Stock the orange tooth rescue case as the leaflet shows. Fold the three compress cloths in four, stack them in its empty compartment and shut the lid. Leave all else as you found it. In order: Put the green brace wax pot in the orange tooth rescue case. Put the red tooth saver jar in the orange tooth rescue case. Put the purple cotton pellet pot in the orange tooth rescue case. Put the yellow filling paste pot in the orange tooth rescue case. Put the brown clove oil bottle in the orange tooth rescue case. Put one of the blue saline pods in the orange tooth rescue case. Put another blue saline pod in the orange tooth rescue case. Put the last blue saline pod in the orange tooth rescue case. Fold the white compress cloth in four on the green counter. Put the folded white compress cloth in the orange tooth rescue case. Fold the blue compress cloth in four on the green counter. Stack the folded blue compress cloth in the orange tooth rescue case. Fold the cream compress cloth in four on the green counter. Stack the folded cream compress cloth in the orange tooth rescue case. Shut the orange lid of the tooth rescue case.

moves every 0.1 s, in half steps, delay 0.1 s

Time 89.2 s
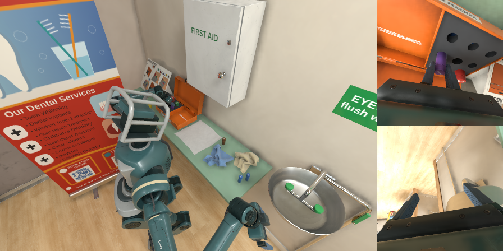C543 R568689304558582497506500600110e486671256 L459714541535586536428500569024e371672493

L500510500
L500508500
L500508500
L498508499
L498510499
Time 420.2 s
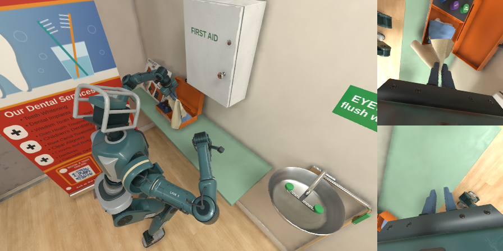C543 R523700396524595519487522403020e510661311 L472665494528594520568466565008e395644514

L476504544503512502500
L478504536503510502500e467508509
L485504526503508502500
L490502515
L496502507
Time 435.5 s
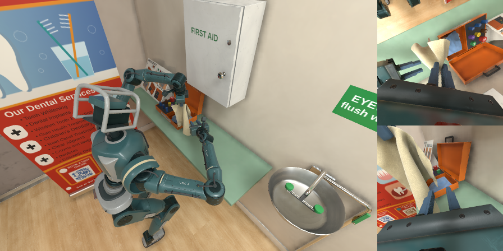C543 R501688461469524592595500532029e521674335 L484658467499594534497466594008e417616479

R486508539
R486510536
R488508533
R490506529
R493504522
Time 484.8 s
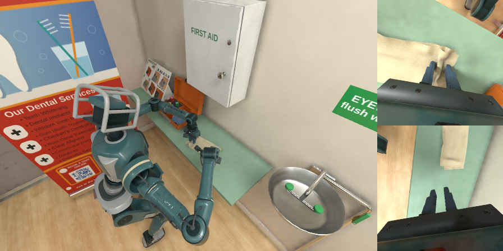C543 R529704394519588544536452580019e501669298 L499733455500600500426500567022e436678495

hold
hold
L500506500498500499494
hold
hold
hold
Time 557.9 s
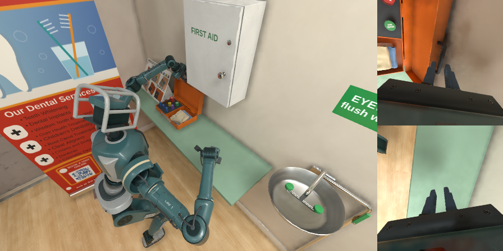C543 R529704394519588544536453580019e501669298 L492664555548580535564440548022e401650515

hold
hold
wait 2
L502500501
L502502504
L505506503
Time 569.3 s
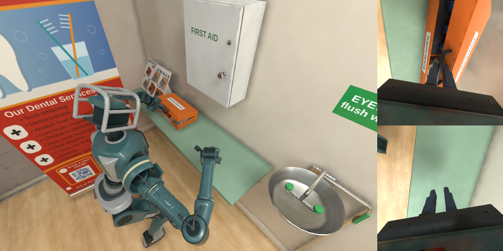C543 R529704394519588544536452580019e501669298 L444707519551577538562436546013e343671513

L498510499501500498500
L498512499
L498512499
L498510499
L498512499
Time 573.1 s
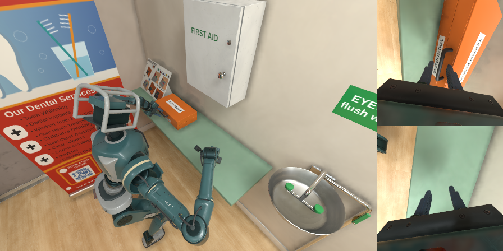C543 R529704394519588544535452581051e501669298 L438713514551577537562436546041e337673510

R500500500500500500513 L488462489494500508514
L492462490493500510500
R500500500500500500514 L494462491493500510516
L497460491493500510500
R500500500500500500514 L500460493493500510518
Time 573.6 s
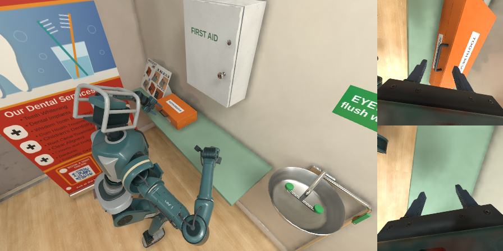C543 R529704394519588544535452581076e501669298 L436703512545583533567444549067e339671511

L502460494493500510500
R500500500500500500514 L502462494493500510520e531480511
L503462495493500510500
R500500500500500500511 L505460496493500510516
L505464496492500509500
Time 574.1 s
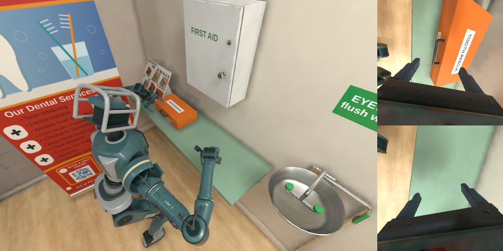C543 R529704394519588544535453581107e501669298 L436692510537589527572454552105e348666515

R500500500500500500503 L505470496493500507505
L504480498497500505500
L503486499
L500494500499498502500
hold
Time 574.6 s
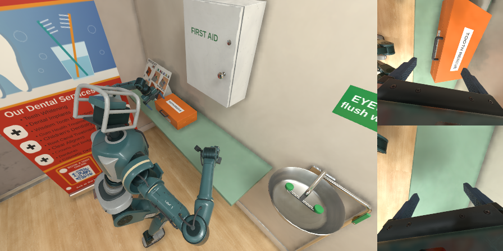C543 R529704394519588544535453581110e501669298 L437687510533591524573459554110e352664517

L500500500500500500500
L500500500
hold
hold
hold
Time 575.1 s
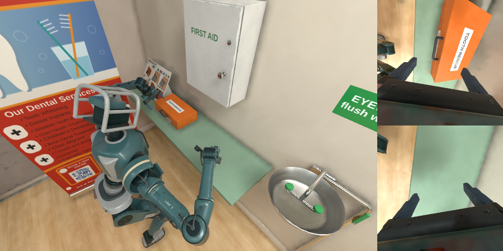C543 R529704394519588544535453581110e501669298 L437687510533591524573459554110e352664517

hold
hold
hold
hold
hold
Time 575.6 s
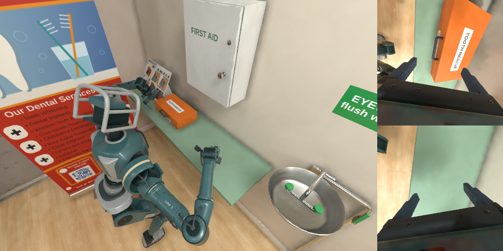C543 R529704394519588544535453581110e501669298 L437687510533591524573459554110e352664517

done
